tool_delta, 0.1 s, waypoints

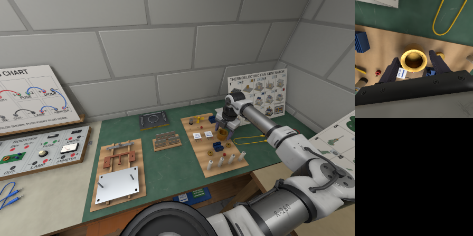R 250 556 463, 0 100 0, 63 0 -78, 70. Base. Camera 591, 0 69 72, 100 0 0

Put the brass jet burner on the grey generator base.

R500500500500500500478 B499500500
